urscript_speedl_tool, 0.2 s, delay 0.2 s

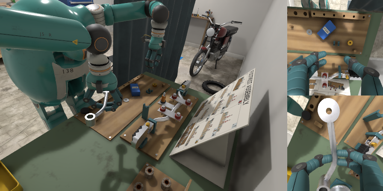R -99 353 409, 2 100 6, 100 -3 4, 6, tips 0 -13 129, 12 10 130, -12 9 130. L 82 328 741, 1 100 -1, 54 1 84, 43, tips 0 31 145, 12 -30 146, -12 -30 146. Base. Camera 1346, 5 57 82, 100 -9 0

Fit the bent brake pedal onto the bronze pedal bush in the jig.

speedl(in_tool([0.039, 0.119, 0.004, 0.08, 0.10, -1.45]), a=5) # right
rq_move(255) # right
set_thumb([0.000, 0.000, 0.000]) # right
set_index([0.000, 0.000, 0.000]) # right
set_middle([0.000, 0.000, 0.000]) # right
speedl(in_tool([0.002, 0.005, 0.007, 0.00, 0.00, 0.00]), a=5) # left
rq_move(168) # left
set_thumb([0.000, 0.000, 0.000]) # left
set_index([0.000, 0.000, 0.000]) # left
set_middle([0.000, 0.000, 0.000]) # left
set_base([0.000, 0.000, 0.00])
